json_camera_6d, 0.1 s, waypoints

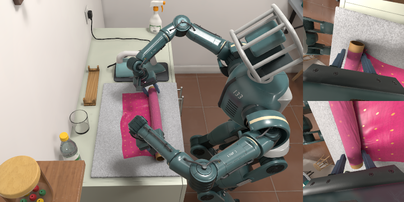R 7 -45 1431, 41 60 69, -91 33 25, 48. L 35 212 1193, 41 58 70, -91 34 24, 48. Base. Camera 1063, 1 -68 -74
{"right": {"position": [0.007, -0.045, 1.431], "rotation": [0.077, 0.734, -0.675, -0.911, 0.327, 0.252], "gripper": 0.048}, "left": {"position": [0.035, 0.212, 1.193], "rotation": [0.101, 0.738, -0.668, -0.907, 0.344, 0.243], "gripper": 0.048}, "base": [0.000, 0.000, 0.000]}

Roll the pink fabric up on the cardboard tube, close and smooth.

{"right": {"position": [0.010, -0.043, 1.430], "rotation": [0.079, 0.737, -0.671, -0.909, 0.330, 0.256], "gripper": 0.048}, "left": {"position": [0.041, 0.210, 1.194], "rotation": [0.103, 0.740, -0.664, -0.908, 0.343, 0.241], "gripper": 0.048}, "base": [0.001, 0.001, 0.000]}
